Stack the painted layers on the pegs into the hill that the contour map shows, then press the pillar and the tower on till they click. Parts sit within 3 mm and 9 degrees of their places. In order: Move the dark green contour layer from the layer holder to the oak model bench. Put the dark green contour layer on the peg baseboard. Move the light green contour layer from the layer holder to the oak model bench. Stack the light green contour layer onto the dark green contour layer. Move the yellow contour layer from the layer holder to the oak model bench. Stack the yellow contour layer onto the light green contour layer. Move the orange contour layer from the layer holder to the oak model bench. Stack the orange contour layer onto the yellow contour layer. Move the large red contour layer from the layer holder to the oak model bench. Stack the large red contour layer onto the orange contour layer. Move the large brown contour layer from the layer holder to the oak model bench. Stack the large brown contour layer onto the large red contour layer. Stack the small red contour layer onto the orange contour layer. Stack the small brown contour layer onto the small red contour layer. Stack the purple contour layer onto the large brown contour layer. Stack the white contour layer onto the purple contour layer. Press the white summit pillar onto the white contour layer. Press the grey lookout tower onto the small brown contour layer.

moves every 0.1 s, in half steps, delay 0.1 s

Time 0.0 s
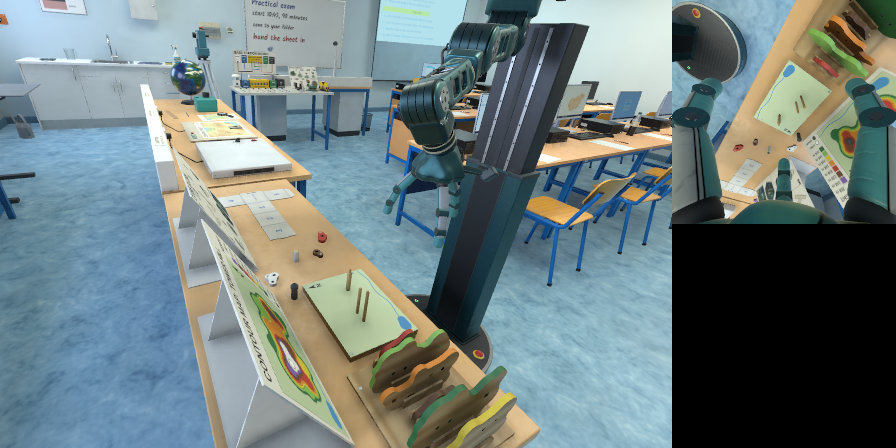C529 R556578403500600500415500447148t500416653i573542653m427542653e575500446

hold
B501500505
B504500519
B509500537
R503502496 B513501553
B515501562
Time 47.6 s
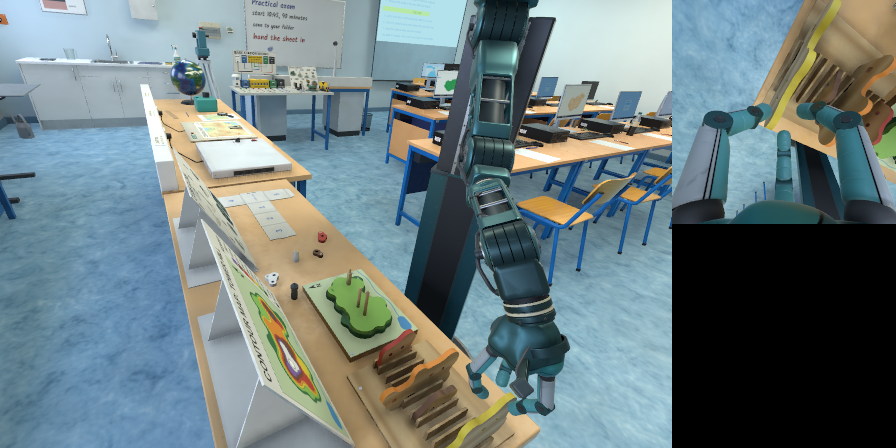C529 R578619334500600501452500588034t500475653i522513652m478513653e583549413

R500528498t500504500i496498500
R498516500t500503499i497498499m504498499
Rt500508497i491495496m510494496
Rt500501499i499499499m502499499
Rt500501501i500500501m501500501
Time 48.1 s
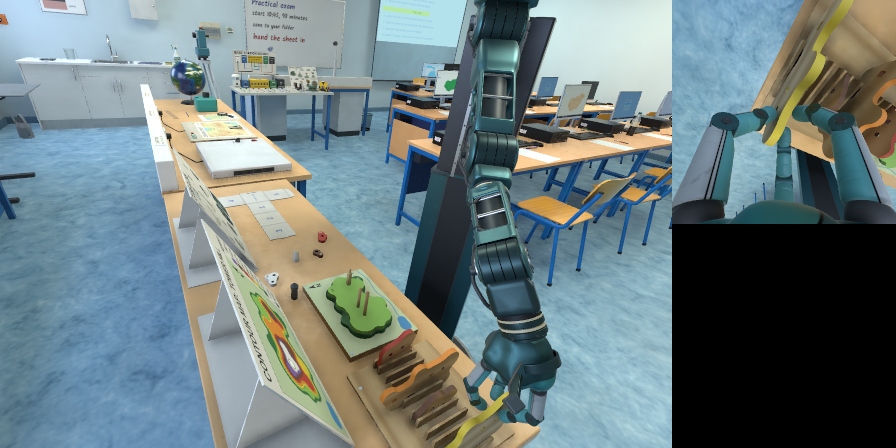C529 R578625334500600501452499588019t500482652i516509651m486508652e583546410

Rt500497501i500500502m497502501
Rm498501501
Ri497498500
Ri496498500
Ri496498500
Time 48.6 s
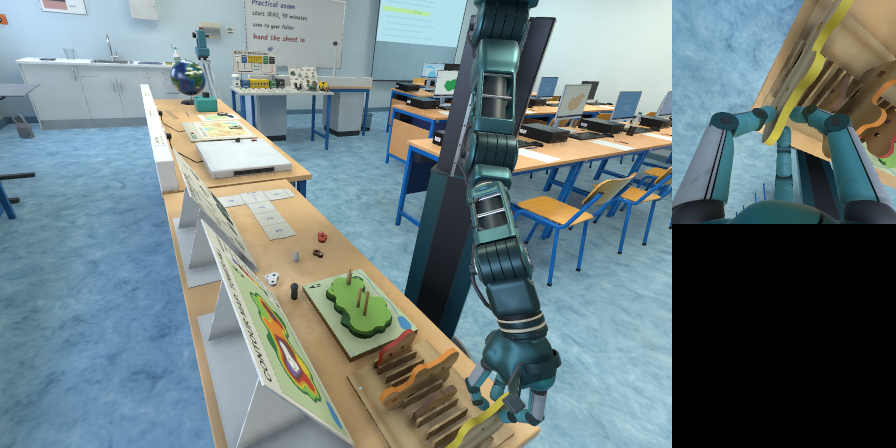C529 R577625334500600501452500588019t500480652i514508652m485509652e583546410

Ri496498500
Ri496498500
Ri496498500
Ri496498500
Ri495497500
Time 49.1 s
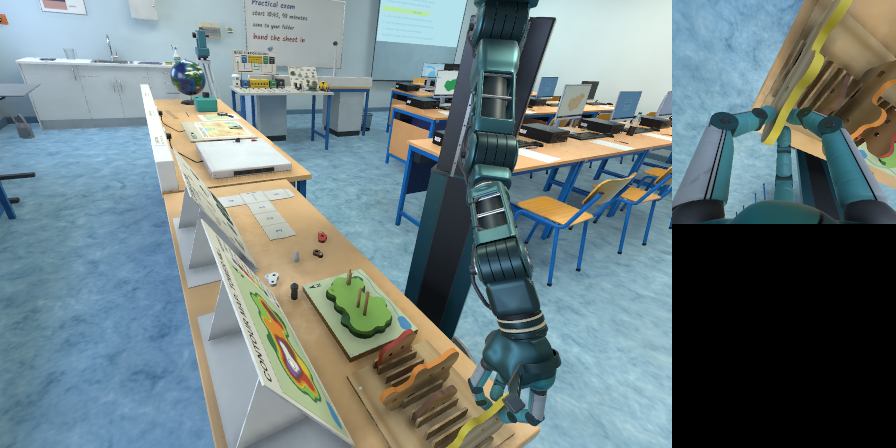C529 R577625334500600501452500588015t500480652i509505653m485509652e583546410

Rt500504499i495497497m505497498
Rt500515493i483490488m517490490
Rt500524487i474485477m527484480
Rt500525485i472484474m526485479
Rt500525486i472484475m522487482
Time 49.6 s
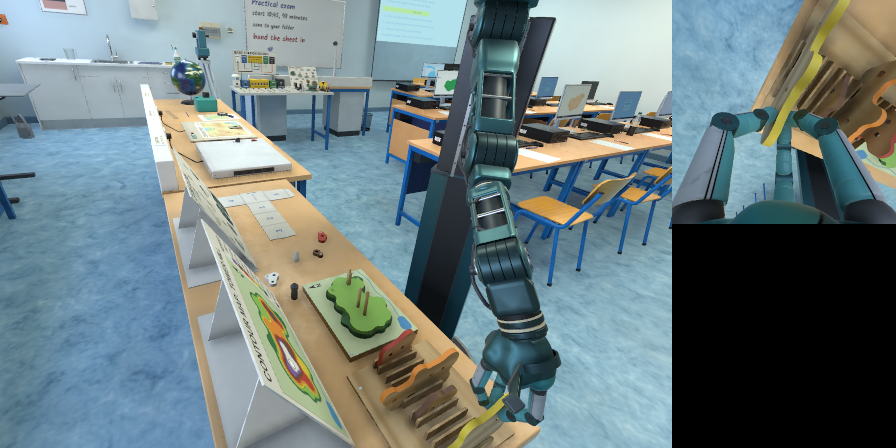C529 R577625334500600501452500588004t500482651i505503651m494504648e583546410

hold
Ri473484476
hold
R500494500
R500472500
R497448504498498502500
R486436516493488509500
R471436533485476518500
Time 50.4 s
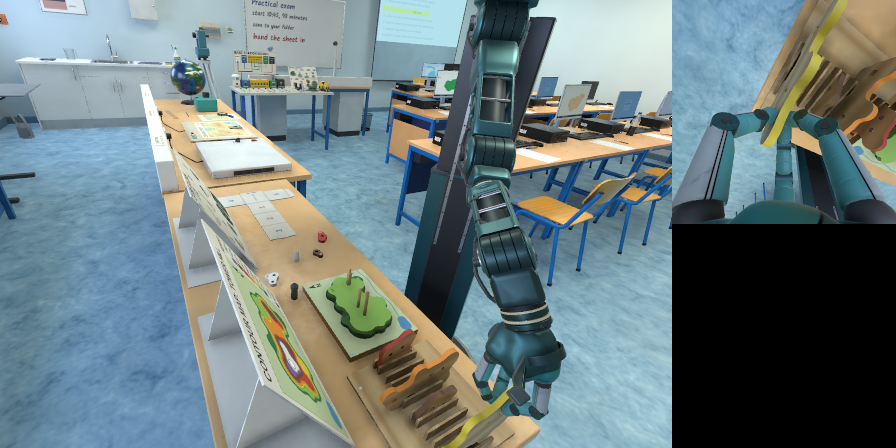C529 R577620334500600500452500588003t500482651i505503651m494503647e583549413

R457444553482468528500
R446450570479466534500
R437460582481466538500
R429470594485468540500
R424484599491470541500
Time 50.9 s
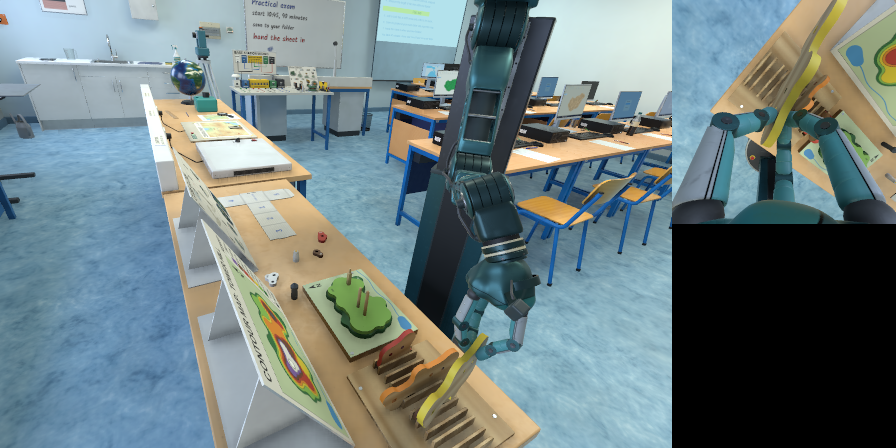C529 R565605348477595480430498571003t500482651i505503651m494503647e585564434

R424496601495474540500
R426504603497478536500
R428510603501482536500
R430514606503484535500
R433518608506486533500
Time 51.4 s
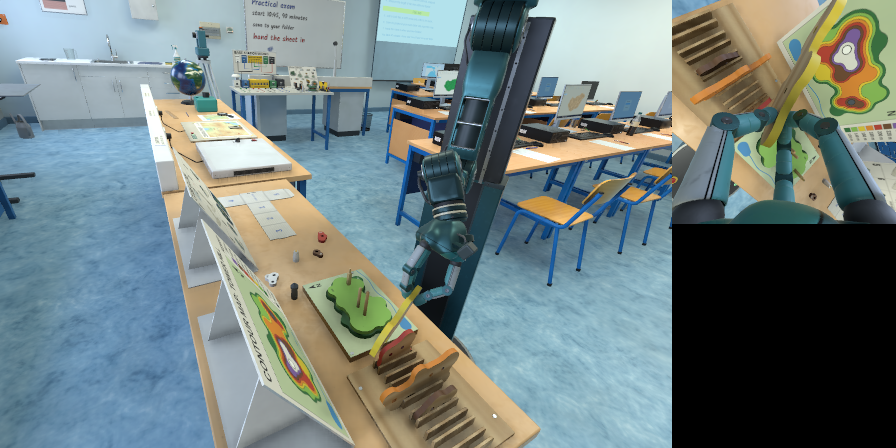C529 R544603375453581466420476554003t500482651i505503651m494503647e589573458

R441522611508488529500
R449526614512488528500
R457530615515490526500
R462532616515494524500
R470534619515496520500t500525485i473485477m521488483
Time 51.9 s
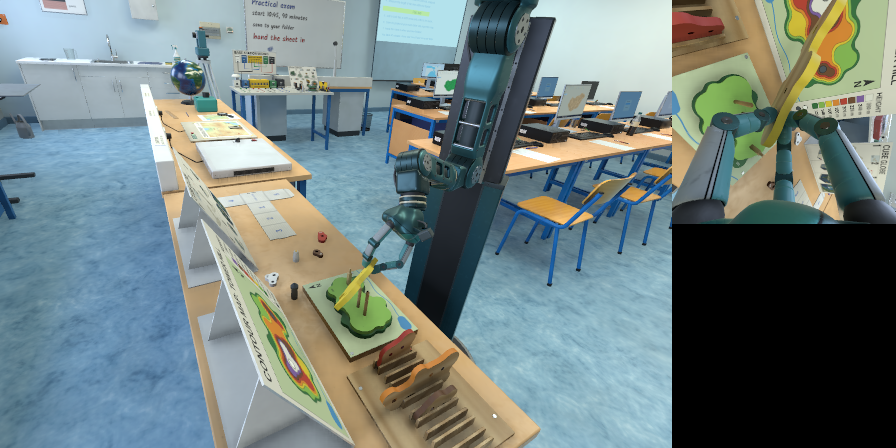C529 R528608405437569465423451542003t500482651i505503651m494503647e600574475

R478536620516496518500
R486538621518498518500
R494540620520500517500
R500542619522502517500
R508544620522504517500
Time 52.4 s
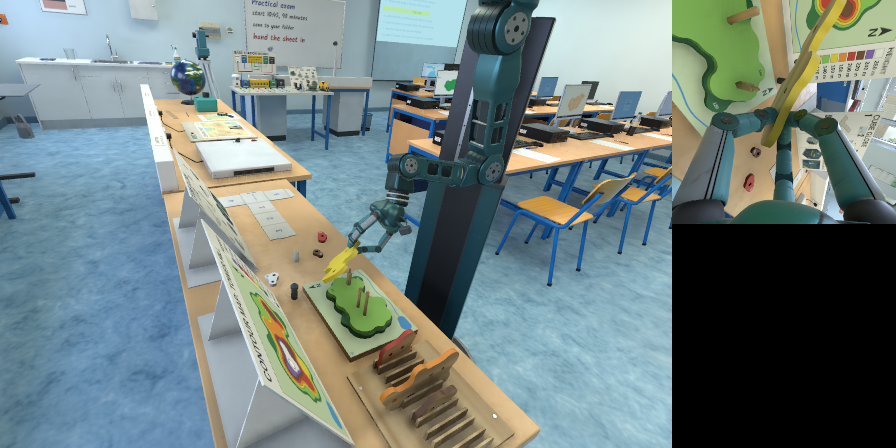C529 R523617437427562472431434530003t500482651i505503651m494503647e616572478

R515544619524506517500
R521542620526508518500
R524542612528508518500
R525544602528508516500
R525542588526506514500
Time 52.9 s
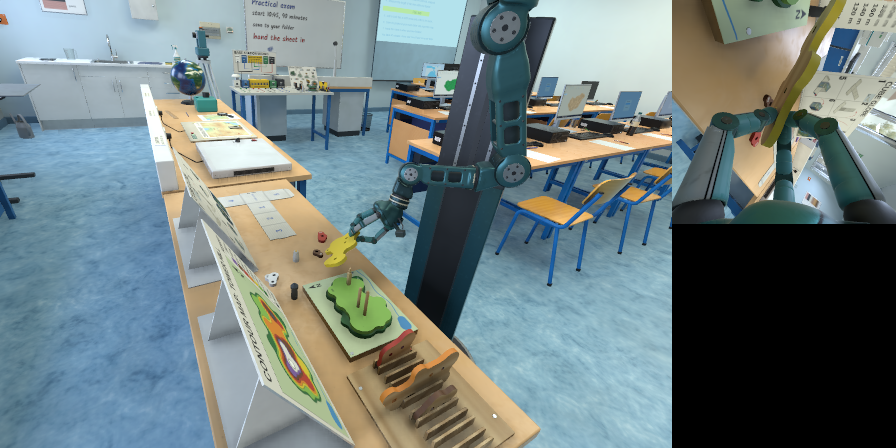C529 R526628469417554488444419517003t500482651i505503651m494503647e628568466

R522538576523506511500
R520534563519506509500
R516528548517504506500
R514528532511504506500
R516532514
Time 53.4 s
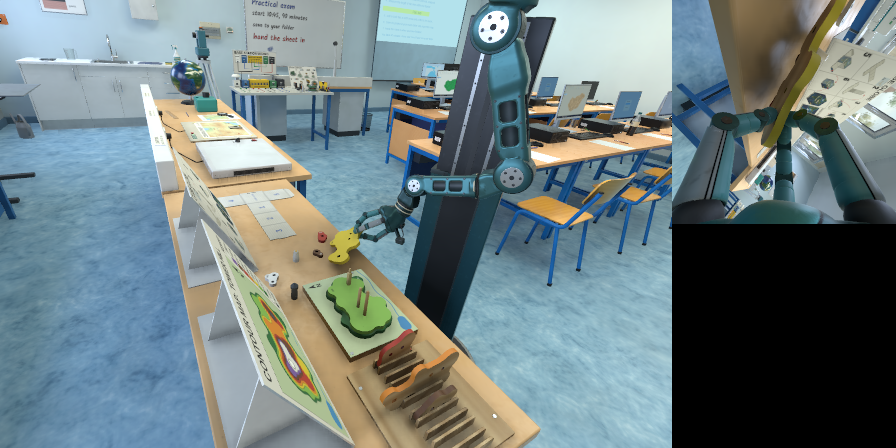C529 R531637488411546500454411502003t500482651i505503651m494503647e624568453

R516536504
R514540500t500526485i472484475
R510538499
R506534499501500496500
R504524501
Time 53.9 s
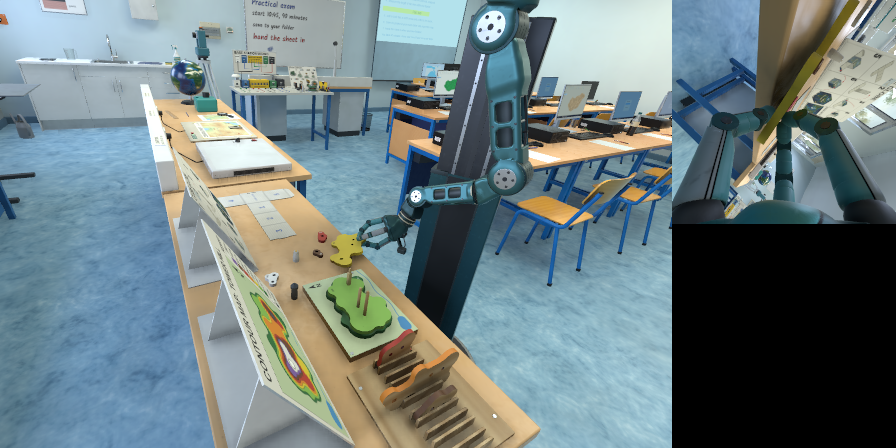C529 R535646490410544502456410501005t500480653i505503650m495503647e620569452

hold
hold
Rt500525487i475486480m518490486
Rt500518491i483490488m513493492
Rt500490503i515509507m484509508
Rt500453503i550529507m447530510
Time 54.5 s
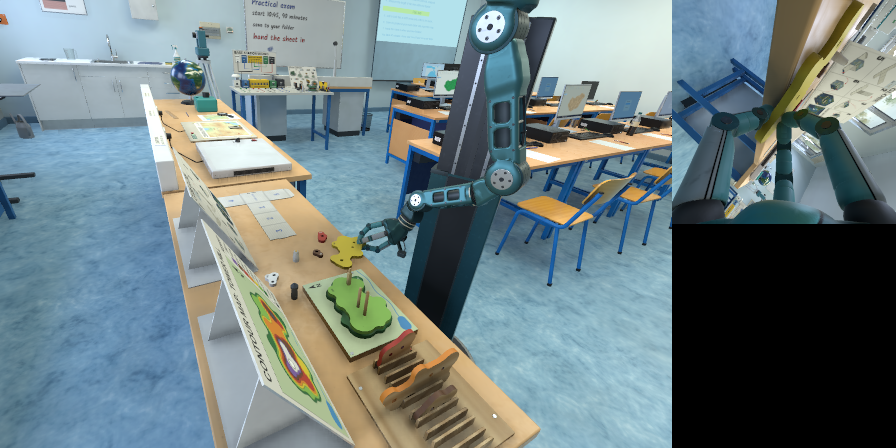C529 R535648490410544502456410501006t500478654i505503650m495503647e619569452

Rt500445500i565537503m439535506
Rt500453497i551529498
Rt500477495i531518493m472516494
Rt500489497i513507496
Rt500494498
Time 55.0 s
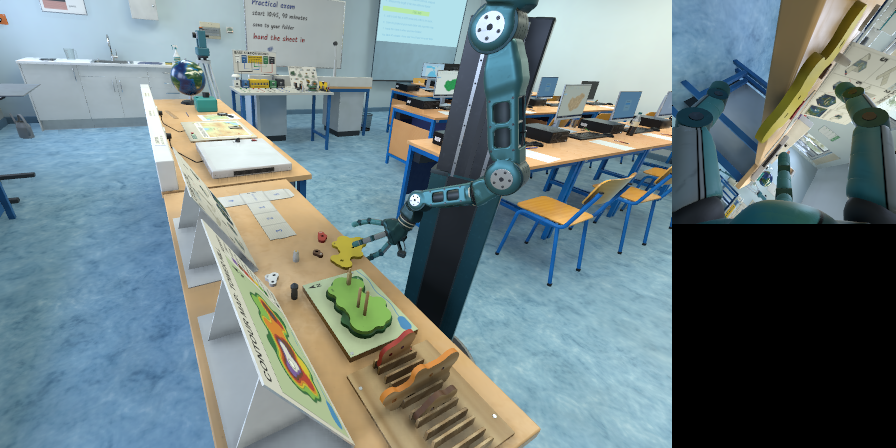C529 R535649490411546502454411501139t500421654i567539655m434538655e619569452

Rt500496499
hold
hold
R506496501502496498500t500501500
R514490504507490493500t500502500
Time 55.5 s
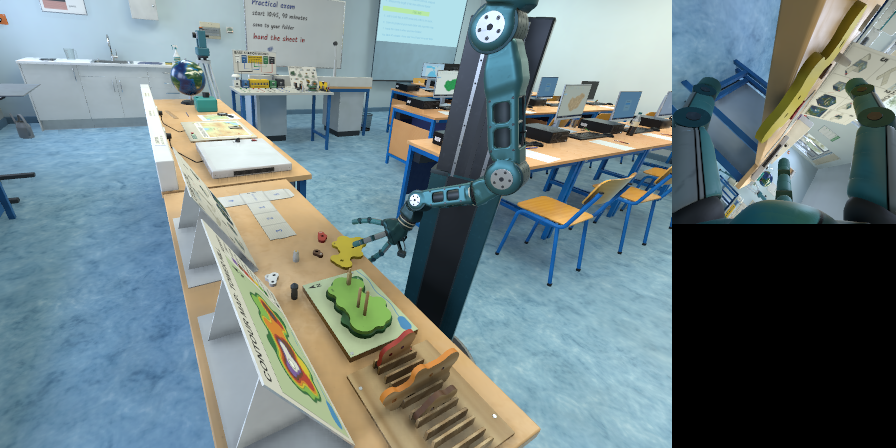C529 R535649490411546502454411501148t500414652i573542653m428542653e619569453

R511486510514480488500
R500486512518470482500
R492486515523462477500t500506500i495497500m505497500
R488486517528456471500t500511500i490494500m509495500
R486486516528454469500t500512500m509495500
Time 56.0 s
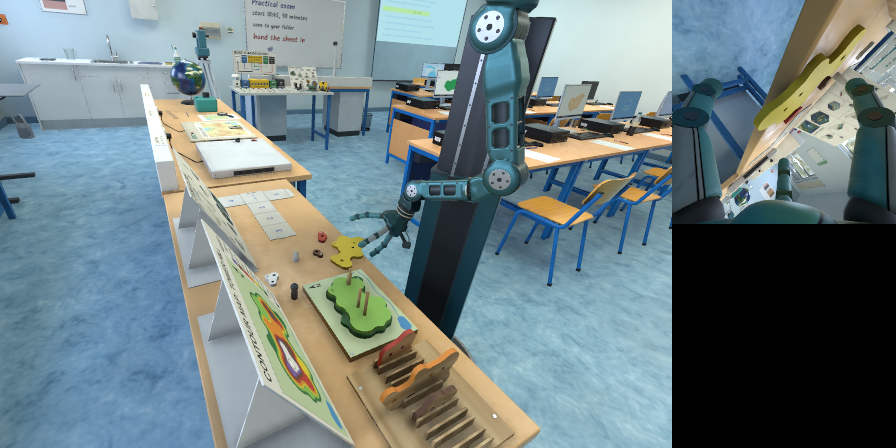C529 R537646492419557491445419478148t500417653i572541653m429541653e618570453

R484486516528454469500t500509500i491495499m508495499
R483486510528452469500t500506500i491495499m508495499
R481484506530452470500t500505500i491495500m509495500
R480486499530454470500t500505500i496498500m504498500
R478488495529454467500t500506500i496498500m504498500
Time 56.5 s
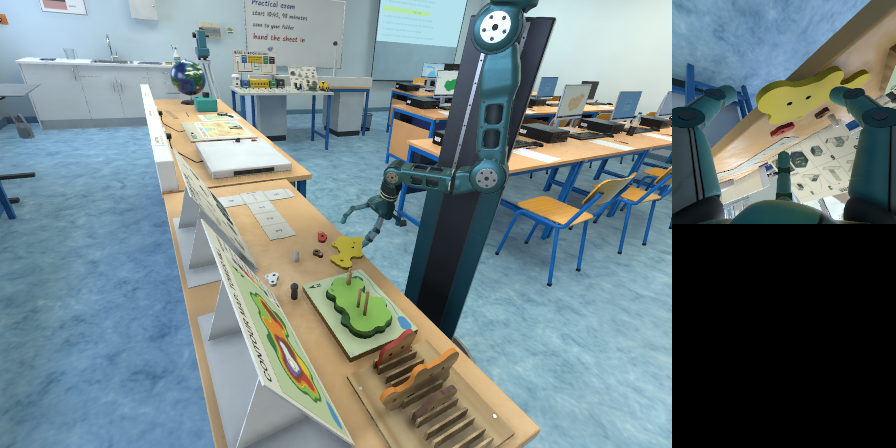C529 R533643495446582480446448434116t500432653i556533652m443533653e612573464

R479492489527454467500t500499500i494497500m505497500
R478494483526456469500t500509501i481489499m518489499
R481498479524458471500t500501500i499500500m501500500
R483500480522462475500t500507500i497498500m504498500
R486502482519466478500t500499499i509505500m491505500
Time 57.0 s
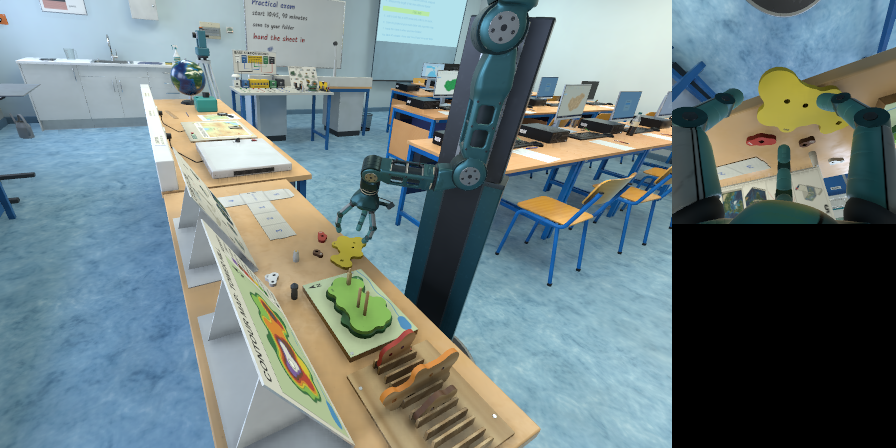C529 R529641492480597487469481407091t500440653i543525652m456525653e600574472

R488502482517472480500
R490502485512478483500
R492502487510482487500
R495502491507488491500
R496500497503494496500
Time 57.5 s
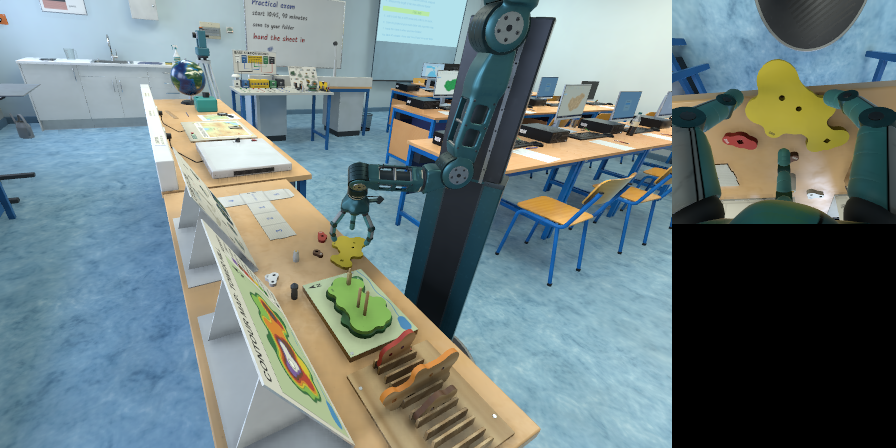C529 R526641487498600499492499400104t500439653i552530652m448530653e591574472

hold
hold
R502502500
R500518498
R500534498t500504500i497499500m502499500
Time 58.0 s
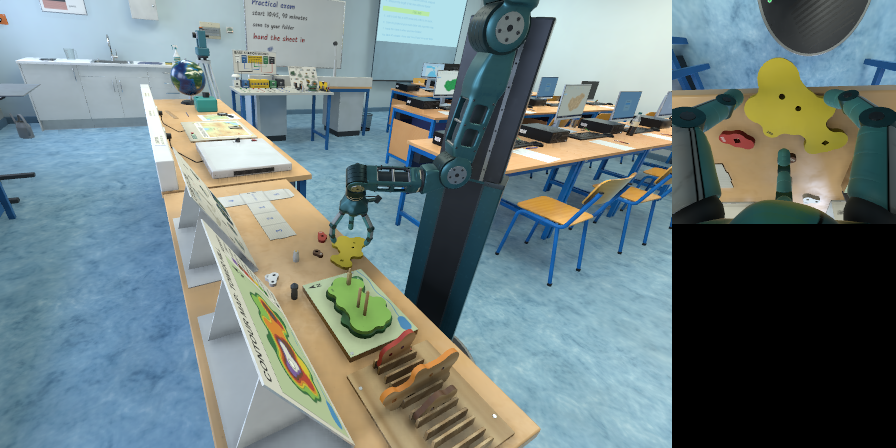C529 R526642487500600500495500400104t500439653i552530652m447530653e590574472

R500536500m503498500
R500530500t500508500i492496500m507496500
R500518500t500499500i499500500m501500500
Rt500502500i495497500m504498500
Rt500498500i502501500m499501500
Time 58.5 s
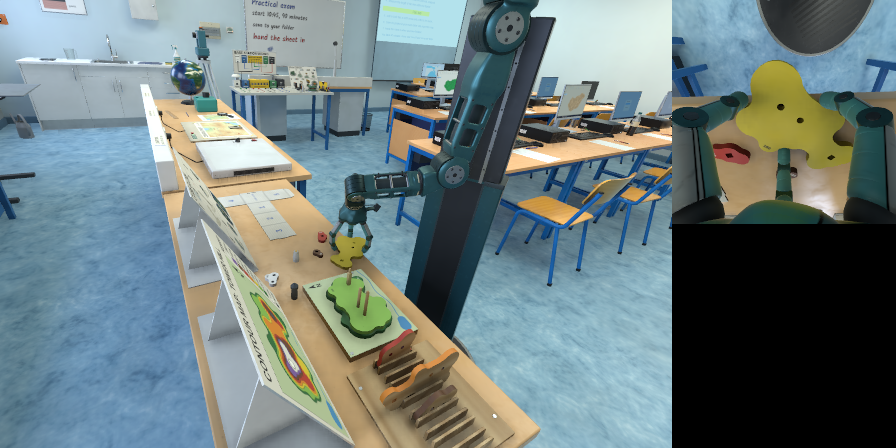C529 R526649487500600500495500400094t500445653i547527652m452528652e588574472

Ri498499500m503499500
Rt500504500i496497500m504497500
hold
Rt500505500i499500500m505497500
Rt500505500i501501500m501500500
Rt500501500i497499500m503498500
Rt500504499i492495499m508496500
